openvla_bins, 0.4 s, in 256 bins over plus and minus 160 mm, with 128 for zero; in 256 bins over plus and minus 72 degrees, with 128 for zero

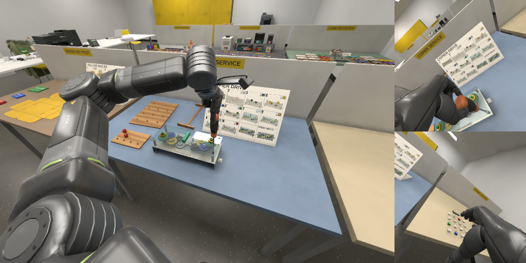R 575 282 211, 26 47 84, 50 -82 30, 96, tips 15 -12 123, 21 106 124, 4 106 125, -13 107 122, -28 104 102. L 63 -52 522, 3 77 64, -32 61 -72, 12, tips 16 -26 124, 16 -61 125, 7 -45 62, -11 -43 56, -22 -42 51. Base. Head 37 38. Camera 589, -3 -77 -64

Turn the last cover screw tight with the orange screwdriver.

128 128 128 128 128 128 255 128 128 128 128 128 128 128 128 128 128 128 128 128 128 128 131 128 128 129 173 166 0 128 128 128 128 128 128 128 128 128 128 128 128 128 128 128 128 128 128 128 128
